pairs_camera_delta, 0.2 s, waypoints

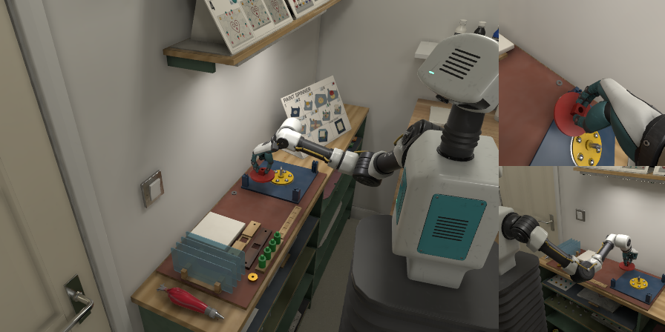R 51 15 1562, 1 84 54, -89 -24 38, 19, tips 15 29 124, 23 63 125, 6 63 125, -10 42 56, -22 41 51. Base. Camera 970, -1 -84 -54

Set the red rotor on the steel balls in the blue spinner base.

position x=+33 y=-21 z=+22 rotation rx=+0.0 ry=+0.1 rz=+0.0 grip=-15 thumb thumb_x=+1 thumb_y=+15 thumb_z=-5 index index_x=-1 index_y=-8 index_z=-2 middle middle_x=+0 middle_y=-9 middle_z=-3 ring ring_x=+0 ring_y=+0 ring_z=+0 little little_x=+1 little_y=+0 little_z=+0 | base forward=+0 left=+0 turn_left=+0.0
